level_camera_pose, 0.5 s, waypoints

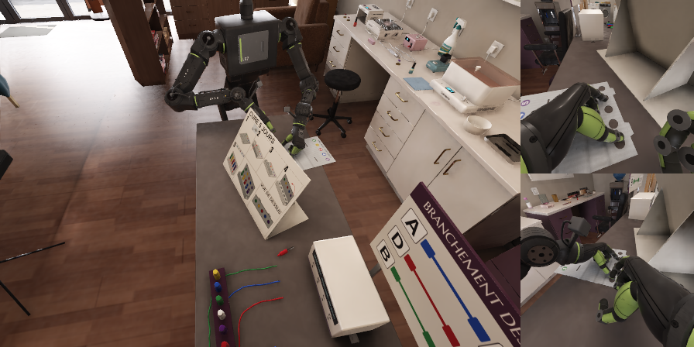R 62 759 936, 60 77 20, 32 -1 -95, 30, tips 16 16 107, 16 78 107, 6 43 74, -10 40 66, -22 39 60. L 116 829 824, -57 79 -22, -34 1 94, 49, tips 19 -4 127, 15 -93 127, 6 -43 70, -10 -40 61, -21 -40 56. Base. Camera 842, 0 76 65, 100 0 0
R515690484560577520532499405030t500500500i500500500m500500500r500500500l500500500 L529707456443579478466501594049t500500500i500500500m500500500r500500500l500500500 B500500500

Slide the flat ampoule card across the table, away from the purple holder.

Ri499500500l501500500 L526708470444580479465500594064t495512497i499493498m500500505r500500505l500501504
